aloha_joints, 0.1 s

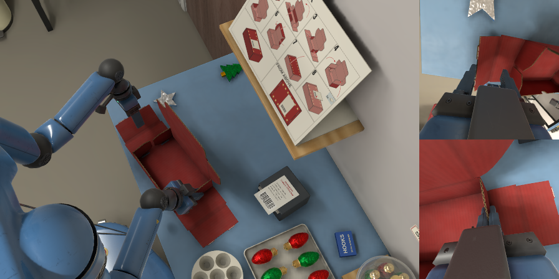R joints -30 -15 97 -27 -55 50, 432 -107 23, 60 -9 -79, -16 -99 -2, 6. L joints 9 6 90 14 -99 -15, 464 220 63, -2 -25 -97, -14 -96 25, 56. Torso joints 775. Base. Camera 148 -522 1479, 28 32 -90, 71 -70 -3
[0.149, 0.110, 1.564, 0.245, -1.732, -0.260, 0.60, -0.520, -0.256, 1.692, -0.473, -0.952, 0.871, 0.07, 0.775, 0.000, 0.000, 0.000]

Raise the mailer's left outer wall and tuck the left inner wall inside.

[0.144, 0.119, 1.576, 0.367, -1.790, -0.222, 0.59, -0.526, -0.241, 1.640, -0.500, -0.942, 0.905, 0.00, 0.774, 0.000, 0.000, 0.000]
